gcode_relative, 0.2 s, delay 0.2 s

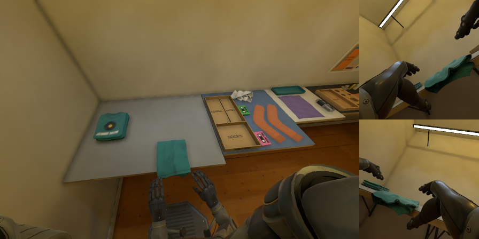R 263 -112 28, 79 50 -37, 41 2 91, 95, tips 15 -8 124, 21 102 126, 4 102 125, -12 102 122, -27 98 106. L 262 68 23, 91 2 -42, -42 0 -91, 94, tips 15 8 124, 21 -101 126, 4 -101 125, -13 -102 121, -28 -99 105. Base. Camera 107 -10 740, 65 -9 -76, -14 -99 0

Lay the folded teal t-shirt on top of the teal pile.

T1 G91 G1 X0.7 Y0.0 Z-3.1 A0.5 B-0.5 C0.1 S94.7
T2 G91 G1 X1.7 Y0.1 Z-0.9 A0.1 B-1.0 C0.1 S93.8
